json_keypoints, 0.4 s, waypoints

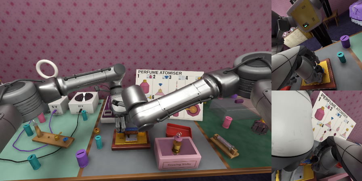R 598 -58 890, 0 0 -100, 86 -52 0, 32, tips 15 27 134, 26 75 135, 7 75 135, -11 43 71. L 599 56 890, 0 0 -100, 95 32 0, 31, tips 15 -27 134, 26 -75 135, 7 -74 135, -11 -44 71. Base. Camera 148 -4 1299, 89 -4 -45, -5 -100 0
{"right": {"points": [598.0, -58.4, 1009.6, 575.8, -44.9, 889.7, 620.2, -71.8, 889.6], "thumb": [14.6, 26.6, 134.1], "index": [25.7, 74.6, 135.1], "middle": [7.0, 74.9, 135.3], "ring": [-10.5, 43.2, 71.0]}, "left": {"points": [598.5, 55.7, 1010.1, 622.8, 63.8, 890.2, 574.5, 47.4, 890.1], "thumb": [14.7, -27.1, 133.7], "index": [26.1, -74.7, 135.0], "middle": [6.5, -74.0, 134.7], "ring": [-10.7, -43.8, 71.5]}, "base": [0.0, 0.0, 0.000]}

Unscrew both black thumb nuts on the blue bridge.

{"right": {"points": [597.6, -58.6, 1009.5, 581.6, -48.7, 889.5, 613.7, -68.1, 889.5], "thumb": [16.0, 32.8, 134.1], "index": [25.8, 68.6, 135.1], "middle": [7.0, 67.1, 135.4], "ring": [-10.6, 43.4, 70.8]}, "left": {"points": [598.4, 55.5, 1009.9, 616.3, 61.9, 890.0, 581.1, 49.7, 889.9], "thumb": [15.9, -32.4, 134.0], "index": [25.1, -67.8, 135.4], "middle": [6.5, -68.0, 135.0], "ring": [-10.7, -43.8, 71.6]}, "base": [0.0, -0.2, 0.000]}
